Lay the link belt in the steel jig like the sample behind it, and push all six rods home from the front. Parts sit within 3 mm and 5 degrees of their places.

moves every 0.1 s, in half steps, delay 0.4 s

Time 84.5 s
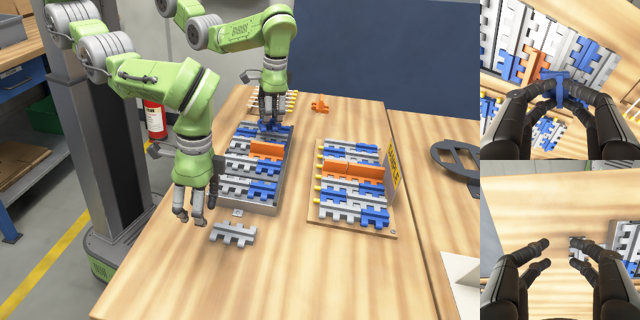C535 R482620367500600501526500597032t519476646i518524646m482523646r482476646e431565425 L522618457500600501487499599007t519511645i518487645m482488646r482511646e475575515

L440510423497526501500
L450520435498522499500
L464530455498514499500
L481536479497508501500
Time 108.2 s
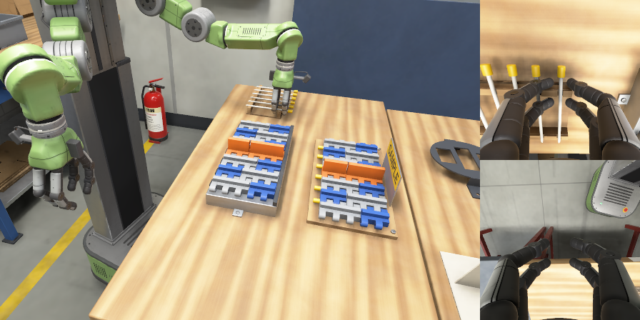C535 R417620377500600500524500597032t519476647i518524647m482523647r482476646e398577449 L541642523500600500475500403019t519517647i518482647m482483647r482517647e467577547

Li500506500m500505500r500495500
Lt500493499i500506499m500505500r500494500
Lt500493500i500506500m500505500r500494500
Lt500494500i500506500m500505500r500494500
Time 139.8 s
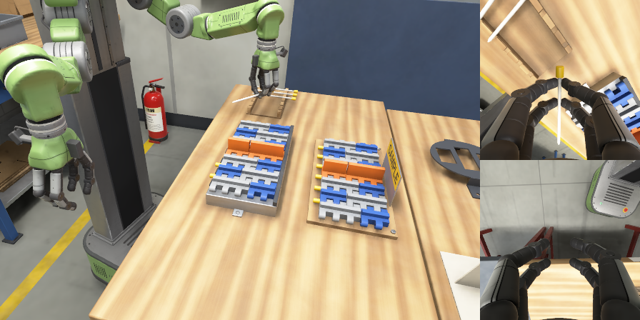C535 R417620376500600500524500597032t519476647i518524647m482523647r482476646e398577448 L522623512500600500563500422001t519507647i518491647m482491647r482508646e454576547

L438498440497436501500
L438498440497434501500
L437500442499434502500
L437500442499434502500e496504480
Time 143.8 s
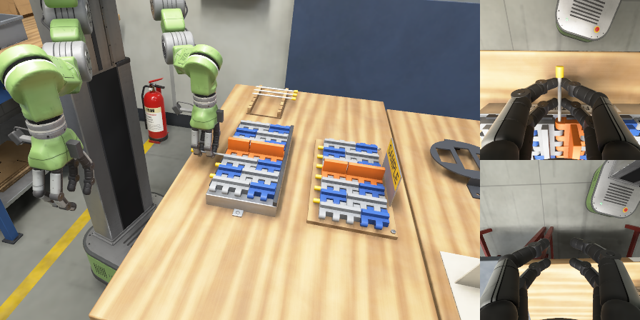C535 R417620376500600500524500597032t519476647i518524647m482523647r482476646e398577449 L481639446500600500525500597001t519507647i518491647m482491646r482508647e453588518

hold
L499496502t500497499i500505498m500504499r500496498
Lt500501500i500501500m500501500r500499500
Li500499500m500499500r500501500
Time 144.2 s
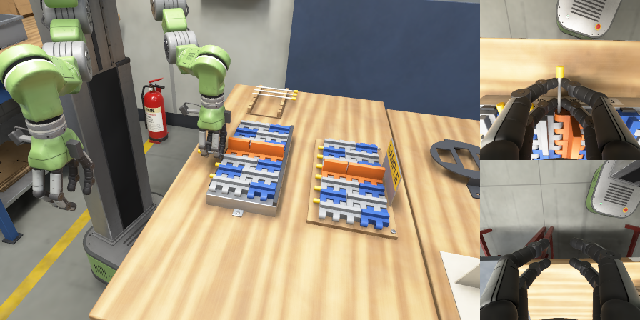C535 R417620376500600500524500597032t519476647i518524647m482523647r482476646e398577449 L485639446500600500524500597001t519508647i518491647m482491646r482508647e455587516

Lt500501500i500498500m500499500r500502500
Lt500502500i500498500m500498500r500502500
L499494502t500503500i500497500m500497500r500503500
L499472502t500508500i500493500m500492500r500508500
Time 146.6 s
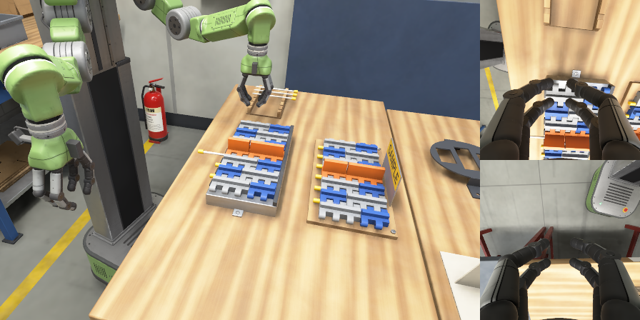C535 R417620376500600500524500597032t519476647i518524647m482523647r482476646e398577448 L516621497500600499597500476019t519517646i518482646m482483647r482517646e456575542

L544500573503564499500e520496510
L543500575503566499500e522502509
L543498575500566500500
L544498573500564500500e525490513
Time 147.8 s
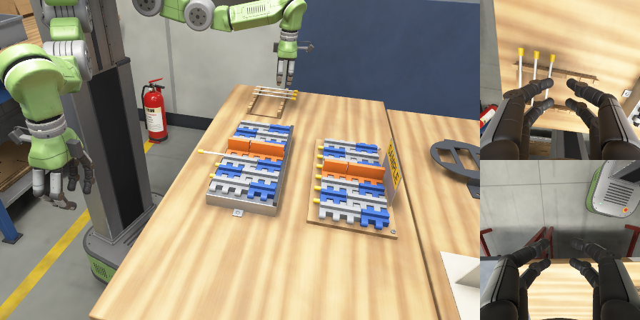C535 R417620377500600500524500597032t519476647i518524647m482523647r482476646e398577449 L545625545499600500487500401019t519517646i518482646m482483647r482517646e468570552

hold
hold
hold
L497500501
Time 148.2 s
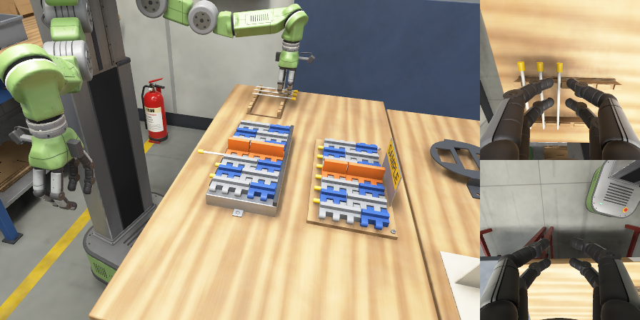C535 R417620377500600500524500597032t519476647i518524647m482523647r482476646e398577449 L547635549499600500476500403019t519517646i518482646m482483647r482517646e471573554

L497508501500502500500
L498524504
L497532505
L498532504
L497522501
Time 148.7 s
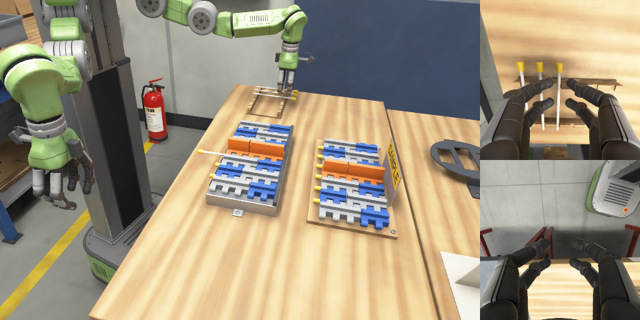C535 R417620377500600500524500597032t519476647i518524647m482523647r482476646e398577449 L547635549500600500476500403019t519517646i518482646m482483647r482517646e470573553

L497510501498502499500
hold
L499498502500500500500
hold
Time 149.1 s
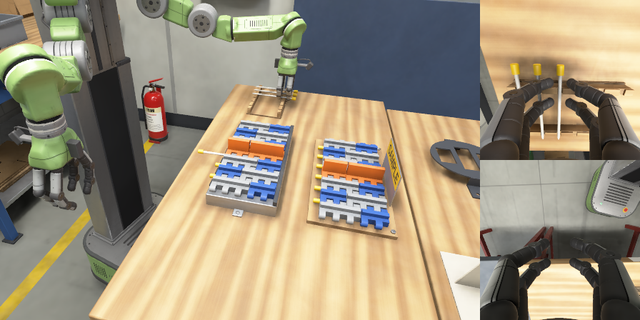C535 R417620377500600500524500597032t519476647i518524647m482523647r482476646e398577449 L547641549500600500475500403019t519517646i518482646m482483647r482517646e470576554

hold
hold
Lt500498500i500502500m500503500r500498500
Lt500496500i500504500m500505500r500496500
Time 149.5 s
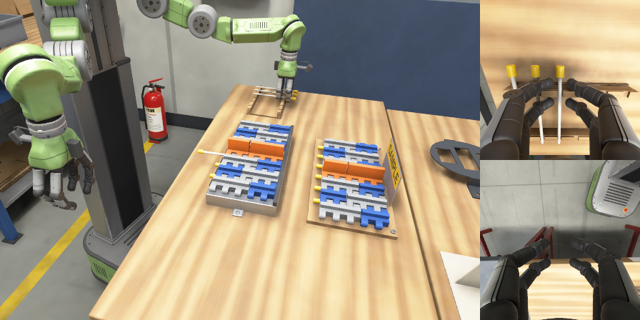C535 R417620377500600500524500597032t519476647i518524647m482523647r482476646e398577449 L547642549500600500474500403019t519517646i518482646m482483647r482517646e470576554

Li500504500m500505500
Lt500496500i500504500m500506499r500496500
Lt500496500i500504500m500506499r500496500
Lt500496500i500504500m500505500r500496500
Lt500496500i500504500m500504500r500496500
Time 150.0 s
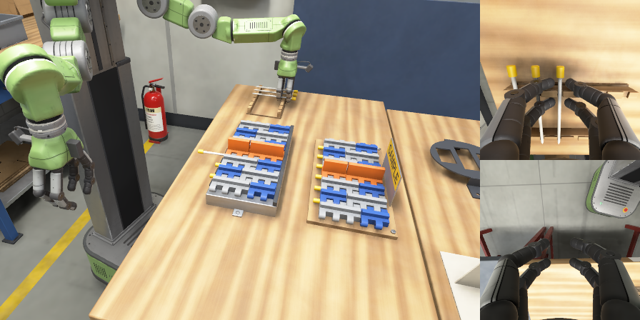C535 R417620377500600500524500597032t519476647i518524647m482523647r482476646e398577449 L547642549500600500474500403014t519515646i518484646m482486647r482515646e470576554

Lt500496500i500504500m500499500r500496500
Lt500501500i500505500r500501500
Lt500499499i500502499m500504498r500497499
Lt500495498i500507497m500511497r500493497
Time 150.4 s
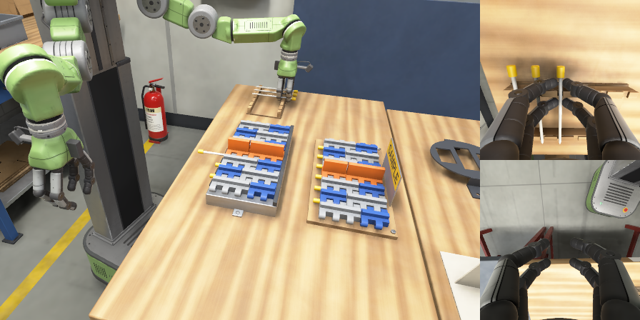C535 R417620377500600500524500597032t519476647i518524647m482523647r482476646e398577449 L547642549500600500474500403005t519510646i518489646m482491647r482511646e470576554

Lm500510497r500492497
Lt500494498m500508497
hold
Li500506497
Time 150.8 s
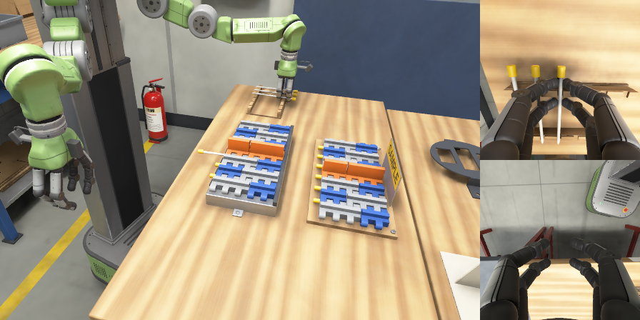C535 R417620377500600500524500597032t519476647i518524647m482523647r482476646e398577449 L547642549500600500474500403003t519510647i518491647m482491646r482510647e470576554

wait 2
L497474501
L496446498500498500500
L489428486500488500500
L483424471500474500500
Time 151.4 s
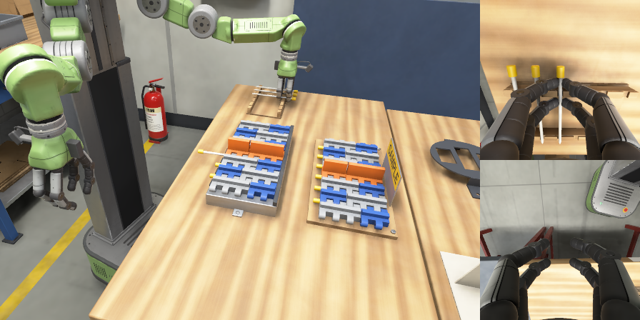C535 R417620377500600500524500597032t519476647i518524647m482523647r482476646e398577449 L547642549500600500474500403002t519509647i518491646m482492647r482510646e470576554

L470440452500458500500
L462462434499444502500
L458480428499436502500
L454494426499434502500
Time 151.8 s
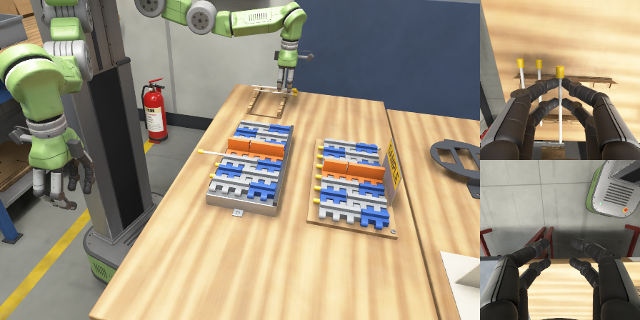C535 R417620377500600500524500597032t519476647i518524647m482523647r482476646e398577449 L546630547500600500481500402002t519509646i518491646m482492647r482510647e469573553

L451500428499434502500
L448500434499436502500
L445500437500436500500
L441500439500434500500
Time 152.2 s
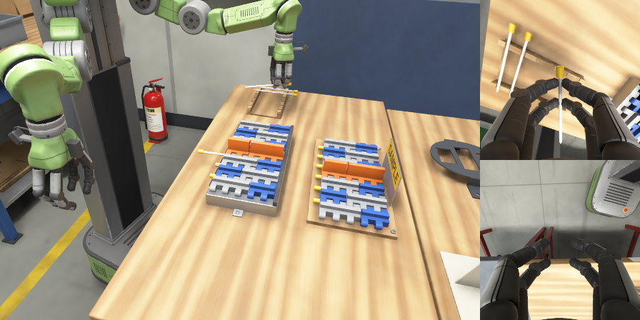C535 R417620377500600500524500597032t519476647i518524647m482523647r482476646e398577449 L538623533501600500524500403002t519509646i518491646m482492647r482510647e464572550

L439498443499434502500
L436500444499434502500
L436500444497436501500
L434500445497436501500
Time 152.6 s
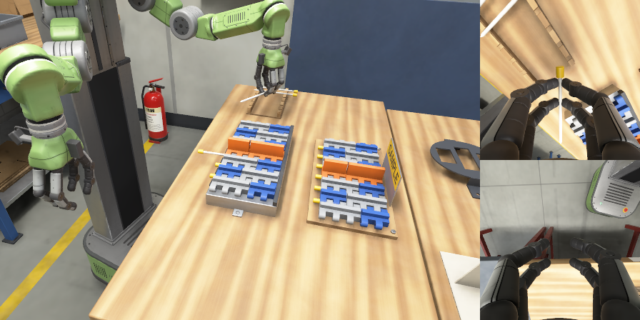C535 R417620376500600500524500597032t519476647i518524647m482523647r482476646e398577449 L526623517501600501567500426002t519509646i518491646m482492647r482510647e458576548

L433500446499434502500
L432500448499434502500
L435498447499436502500e487504494
L435498447499436502500e490496493
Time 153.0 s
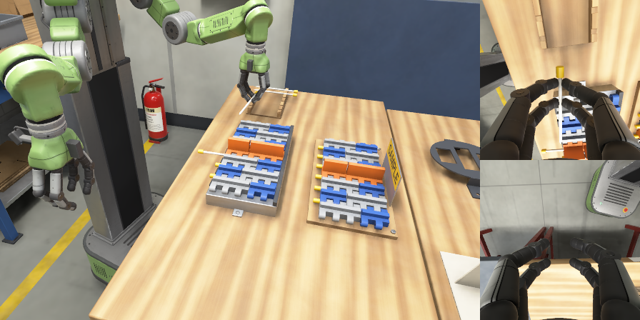C535 R417620376500600500524500597032t519476647i518524647m482523647r482476646e398577449 L512623504501600500594500467002t519509646i518491646m482492647r482510647e452580547

L433500446499434502500e491498491
L433500446499434502500e493500487
L433498446498434499500e495498484
L433498446498434499500e496502480
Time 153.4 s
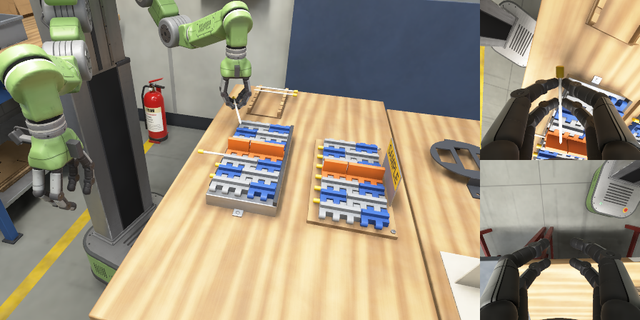C535 R417620376500600500524500597032t519476647i518524647m482523647r482476646e398577449 L498623492500600500599500516002t519509646i518491646m482492647r482510647e448583547

L435500447499434502500e497502479
L435504447499434502500e497502474
L436514448497438501500
L441526453497442501500
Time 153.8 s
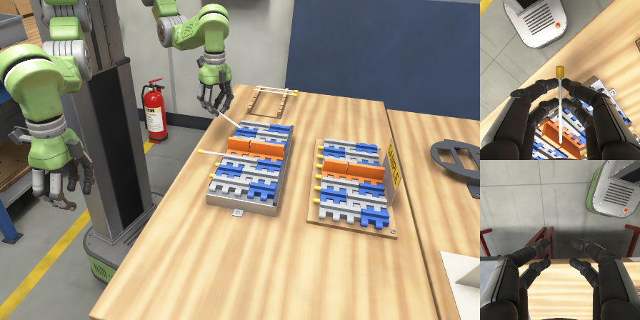C535 R417620376500600500524500597032t519476647i518524647m482523647r482476646e398577449 L483623480501600501579499561002t519509646i518491646m482492647r482510647e446583544

L454540466497454501500
L470552479497470501500
L487550491499486502500
L496542500499496502500
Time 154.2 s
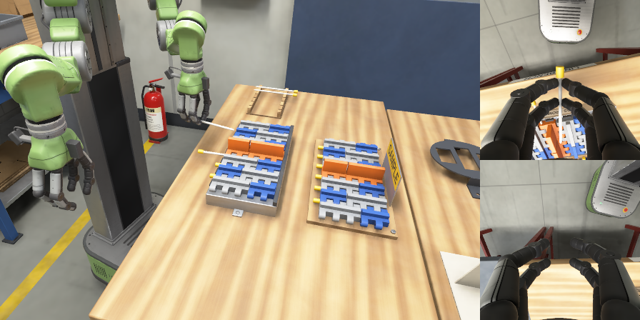C535 R417620376500600500524500597032t519476647i518524647m482523647r482476646e398577448 L469626468501600501541499591002t519509646i518491646m482492647r482510647e445584538

L500524504
L501506503
L501498503498500499500
hold
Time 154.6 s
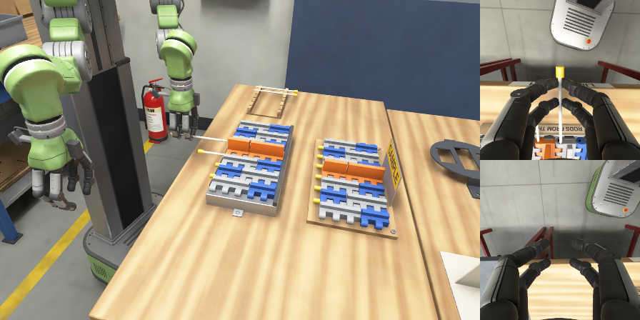C535 R417620376500600500524500597032t519476647i518524647m482523647r482476646e398577449 L463636463500600501523499597002t519509646i518491646m482492647r482510647e444591535

hold
L502500501500504500500
L505500503498508499500
hold
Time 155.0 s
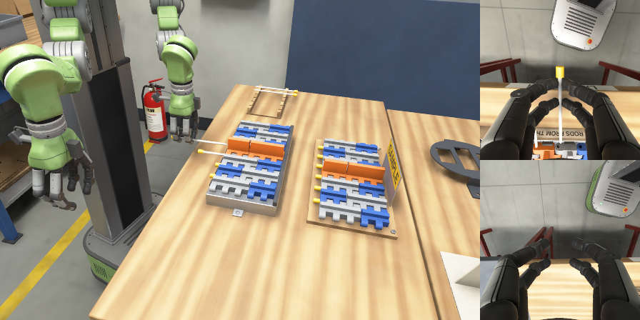C535 R417620376500600500524500597032t519476647i518524647m482523647r482476646e398577449 L463638463500600500523500597002t519509646i518491646m482492647r482510647e444592536

hold
L499498502
hold
hold
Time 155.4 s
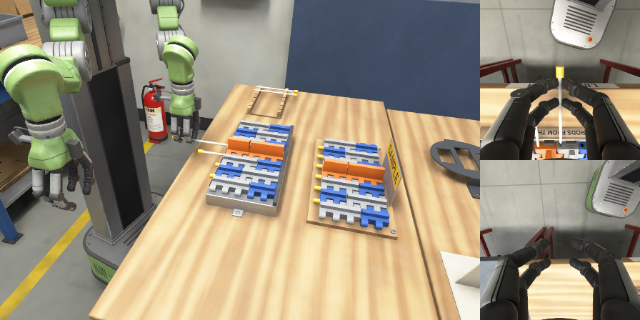C535 R417620376500600500524500597032t519476647i518524647m482523647r482476646e398577449 L464638463500600500526500596002t519509646i518491646m482492647r482510647e444592536

hold
L504498500502500501500
L512498499
L517500497
L520500496
L520498496
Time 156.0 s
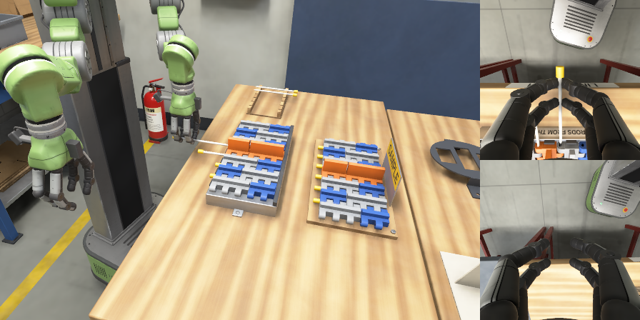C535 R417620376500600500524500597032t519476647i518524647m482523647r482476646e398577449 L464638463500600500527500596002t519509646i518491646m482492647r482510647e444592536

L511498501
hold
hold
hold
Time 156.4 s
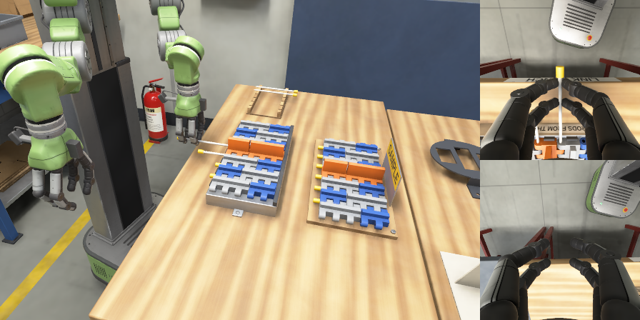C535 R417620376500600500524500597032t519476647i518524647m482523647r482476646e398577449 L468638462500600500526500596002t519509646i518491646m482492647r482510647e446592534

L517500497
L535500493498500499500
L545500491
L547500492
L547498492
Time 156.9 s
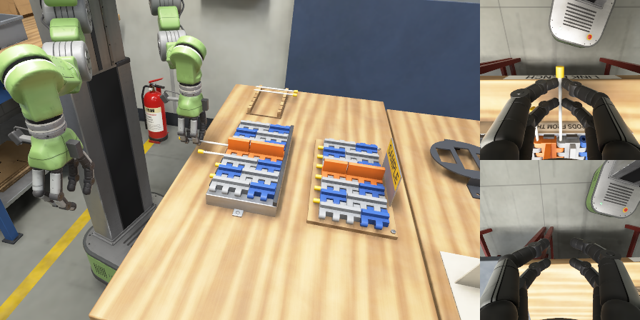C535 R417620376500600500524500597032t519476647i518524647m482523647r482476646e398577449 L469638462500600500526500596002t519509646i518491646m482492647r482510647e446591534

L544498493
L541498494
L535498493
L521498497m500506498r500492497
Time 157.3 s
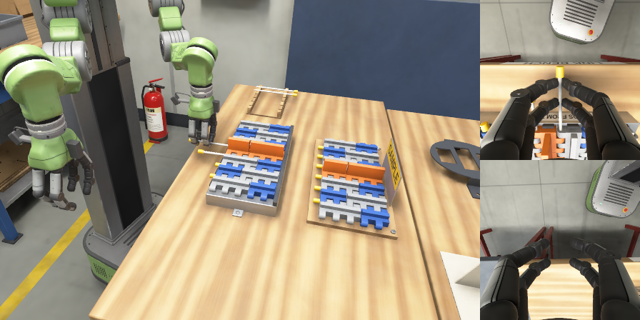C535 R417620376500600500524500597032t519476647i518524647m482523647r482476646e398577449 L478638459500600500526500596002t519509646i518491646m482492647r482510646e450591530

hold
hold
hold
L496500503t500497499i500503499m500504499r500496499
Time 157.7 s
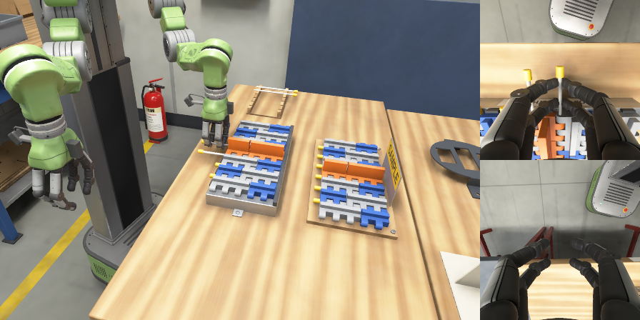C535 R417620376500600500524500597032t519476647i518524647m482523647r482476646e398577449 L487638457500600500527500596002t519509646i518491646m482492647r482510647e454589526

Lt500501500i500501500m500501500r500501500
Li500499500m500499500
Lt500502500i500498500m500498500r500502500
Lt500502500i500498500m500497500r500502500
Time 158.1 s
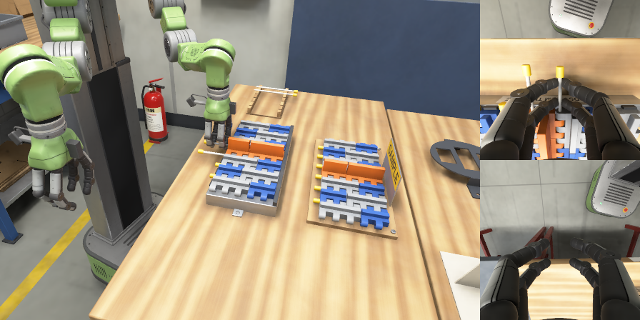C535 R417620376500600500524500597032t519476647i518524647m482523647r482476646e398577449 L488638457500600500526500596002t519508646i518491646m482492647r482509646e454589526

Lt500503500i500497500m500497500r500503500
Lt500508500i500492500m500491500r500508500
L496498504t500513500i500486500m500486500r500513500
L479498507i500489500m500488499r500511500
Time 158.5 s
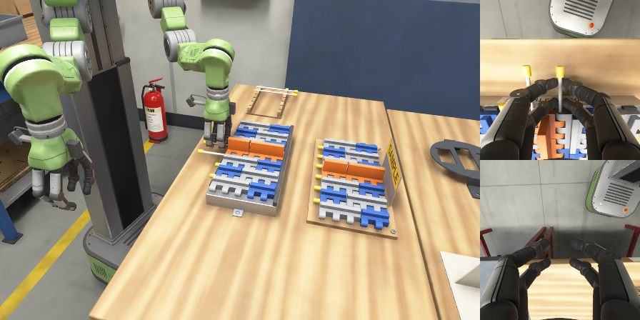C535 R417620376500600500524500597032t519476647i518524647m482523647r482476646e398577449 L488638457500600500527500596005t519510647i518489647m482491647r482511647e454589526

L458498513
L439498519500498500500
L429500521
L432500520500498500500
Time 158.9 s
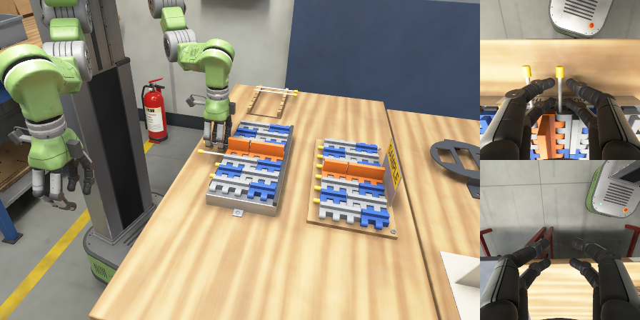C535 R417620376500600500524500597032t519476647i518524647m482523647r482476646e398577449 L487638457500600500526500596020t519519647i518482647m482483647r482518647e454589526

L443500516
L465500498
L485500481
L493498474
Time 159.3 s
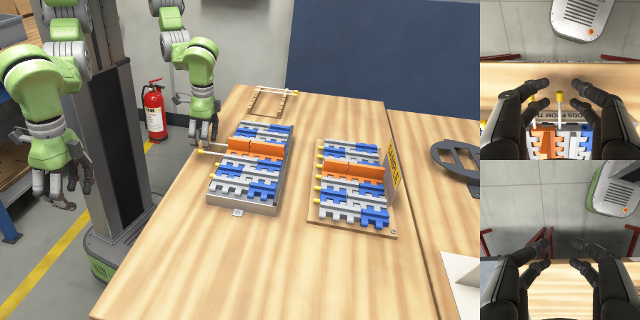C535 R417620376500600500524500597032t519476647i518524647m482523647r482476646e398577449 L475638460501600500526500597033t519525647i518475647m482475646r482525647e448591532

L496498476
L511498483
L526500493
L536498496
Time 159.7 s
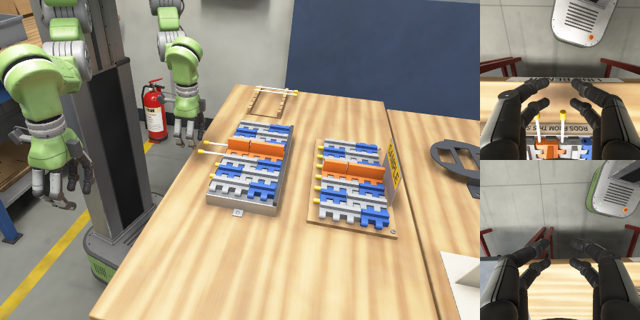C535 R417620376500600500524500597032t519476647i518524647m482523647r482476646e398577448 L467638460501600500525500597033t519525647i518475647m482475646r482525647e446592533

L539498493
L542498492
L540498491
L537500494
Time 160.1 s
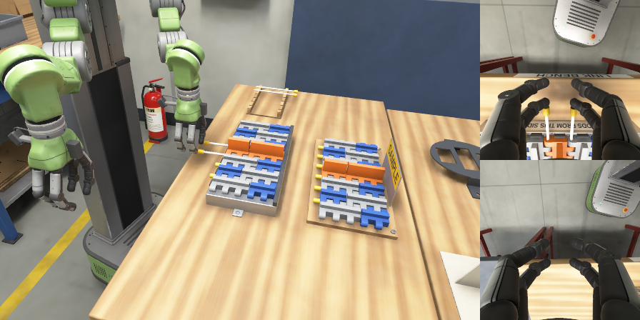C535 R417620376500600500524500597032t519476647i518524647m482523647r482476646e398577449 L469639455500600500525500597033t519525647i518475647m482475646r482525647e447591528

L531500496
L527496496498498499500
L519498498
hold
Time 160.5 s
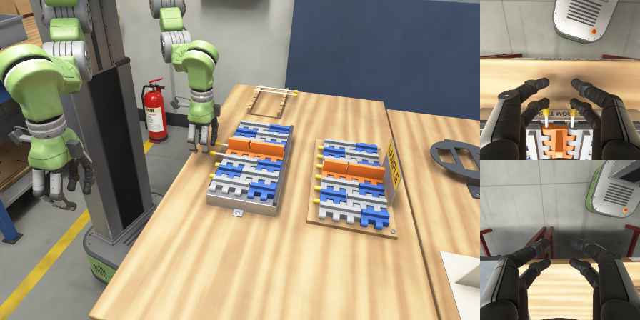C535 R417620376500600500524500597032t519476647i518524647m482523647r482476646e398577449 L478638453500600500525500597033t519525647i518475647m482475646r482525647e451589524

hold
L499498502
hold
hold
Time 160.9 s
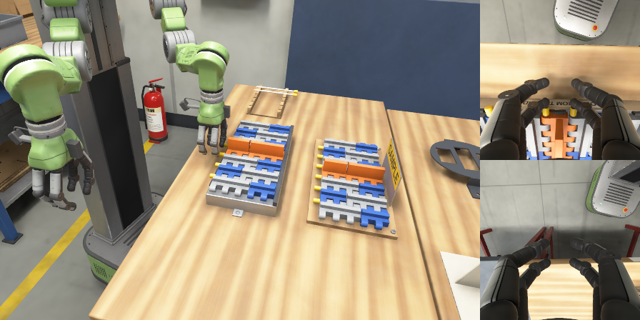C535 R417620376500600500524500597032t519476647i518524647m482523647r482476646e398577449 L485638452500600500524500597033t519525647i518475647m482475646r482525647e454588522

L491496504t500497500i500502500m500501500r500497500
L485490508t500495500i500505500m500504500r500495500
Re501502498 L490470511500504500500t500495500r500495500e496486504
L504450515500512500500t500495500i500505500m500504500r500494500
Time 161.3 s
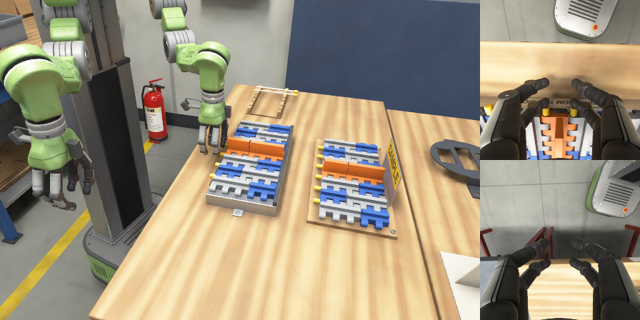C535 R417620376500600500524500597032t519476647i518524647m482523647r482476646e398577449 L485638452500600500524500597033t519525647i518475647m482475646r482525647e454588522

L522454540500532500500t500497500i500504500m500504500r500496500
L541470565500554500500t500498499i500503499r500496499
L548484578502566501500t500494498i500508497m500508498r500492497
L551494581503568499500t499500500i500501500m500502500r500499500
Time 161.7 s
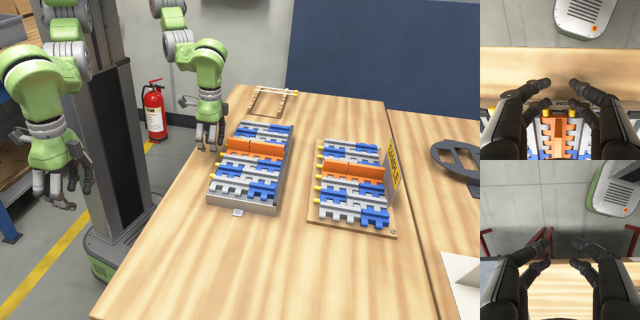C535 R417620376500600500524500597032t519476647i518524647m482523647r482476646e398577449 L483635453500600499525501597025t519520647i518479647m482478646r482521647e453587523

L551500581501568498500t500501501i500499501r500502501
L549500580501566498500t500503501m500498501
L550500579503566499500
L548500578503568499500
